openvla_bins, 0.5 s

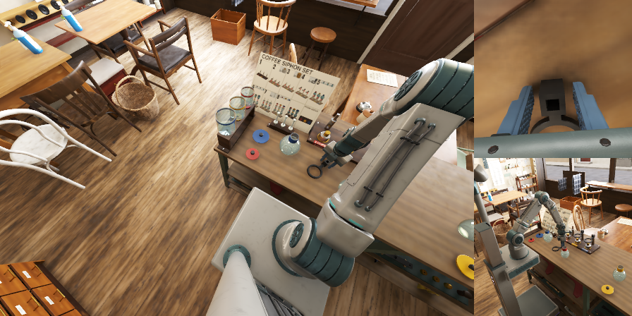R 463 24 815, 0 46 89, 56 74 -38, 42. Base. Camera 1520, 0 -45 -89

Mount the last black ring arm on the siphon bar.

128 130 131 129 128 128 4 128 128 128
